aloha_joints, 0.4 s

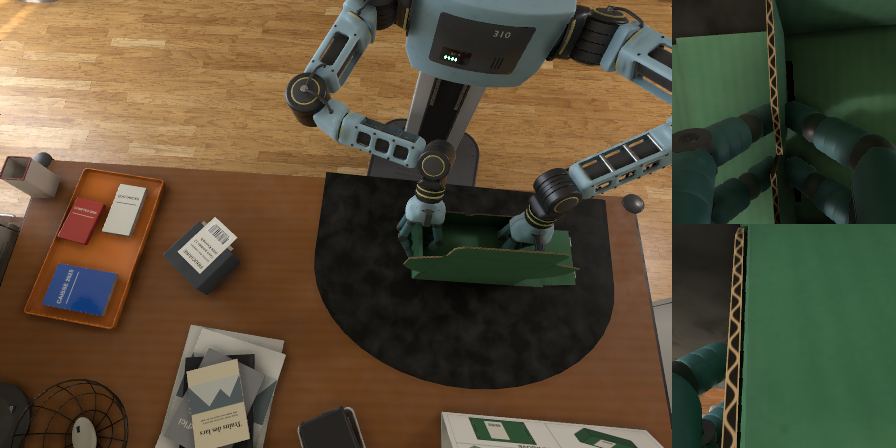R joints 76 27 -83 106 -137 83 163, 545 -29 48, 59 6 -80, -10 99 -1, 9, tips 19 -16 130, 19 9 126, -19 11 129, -19 -16 132. L joints 119 45 -128 112 -93 61 -19, 500 195 30, 27 2 -96, 11 -99 1, 0, tips 20 5 130, 19 -7 130, -19 -8 126, -19 6 127. Torso joints 585. Base. Camera 859 -129 980, -33 -10 -94, -24 97 -2
[2.074, 0.786, -2.241, 1.960, -1.627, 1.061, -0.330, 0.00, 0.020, 0.005, 0.130, 0.019, -0.007, 0.130, -0.019, -0.008, 0.126, -0.019, 0.006, 0.127, 1.330, 0.463, -1.449, 1.845, -2.390, 1.447, 2.842, 0.08, 0.019, -0.016, 0.130, 0.019, 0.009, 0.126, -0.019, 0.011, 0.129, -0.019, -0.016, 0.132, 0.585, 0.000, 0.000, 0.000]

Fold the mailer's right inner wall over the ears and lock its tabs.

[2.072, 0.784, -2.242, 1.957, -1.626, 1.061, -0.333, 0.00, 0.019, -0.018, 0.115, 0.019, 0.030, 0.100, -0.019, 0.006, 0.119, -0.019, -0.008, 0.119, 1.326, 0.473, -1.453, 1.859, -2.413, 1.433, 2.852, 0.04, 0.019, -0.014, 0.129, 0.019, 0.007, 0.126, -0.019, 0.001, 0.124, -0.019, -0.016, 0.132, 0.585, 0.000, 0.000, 0.000]
